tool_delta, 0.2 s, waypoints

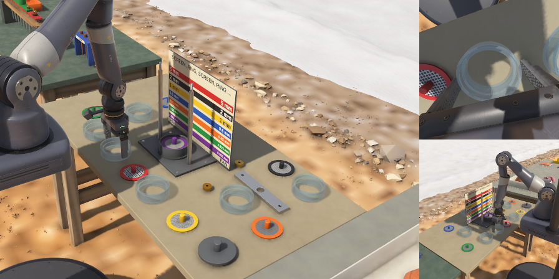R -274 941 1434, 0 100 1, -59 0 81, 110. Base. Camera 975, 3 53 85, 100 -5 0

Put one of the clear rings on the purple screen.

R500500505500500500500
